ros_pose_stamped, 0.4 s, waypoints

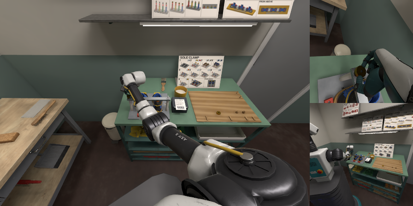R 687 -195 156, 1 -1 -100, 94 33 1, 14, tips 18 27 107, 18 67 108, 6 45 70, -10 42 62, -22 41 56. Base. Head -30 45. Camera 63 -45 710, 61 -35 -71, -50 -87 0
pose: {position: {x: 0.6872, y: -0.1945, z: 0.1564}, orientation: {x: 0.579, y: 0.815, z: -0.002, w: 0.007}}
gripper: {position: 0.0137}
thumb: {thumb_x: 0.0180, thumb_y: 0.0272, thumb_z: 0.1066}
index: {index_x: 0.0184, index_y: 0.0671, index_z: 0.1084}
middle: {middle_x: 0.0064, middle_y: 0.0445, middle_z: 0.0696}
ring: {ring_x: -0.0097, ring_y: 0.0421, ring_z: 0.0619}
little: {little_x: -0.0215, little_y: 0.0409, little_z: 0.0557}
base: {forward: 0.0000, left: 0.0000, turn_left: 0.000}
head: {pan: -0.524, tilt: 0.785}

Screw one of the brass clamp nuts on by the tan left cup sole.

pose: {position: {x: 0.6876, y: -0.1937, z: 0.1567}, orientation: {x: 0.580, y: 0.815, z: -0.002, w: 0.008}}
gripper: {position: 0.0202}
thumb: {thumb_x: 0.0143, thumb_y: 0.0232, thumb_z: 0.1068}
index: {index_x: 0.0215, index_y: 0.0714, index_z: 0.1085}
middle: {middle_x: 0.0065, middle_y: 0.0445, middle_z: 0.0689}
ring: {ring_x: -0.0098, ring_y: 0.0421, ring_z: 0.0620}
little: {little_x: -0.0213, little_y: 0.0409, little_z: 0.0557}
base: {forward: 0.0001, left: 0.0001, turn_left: 0.000}
head: {pan: -0.522, tilt: 0.784}
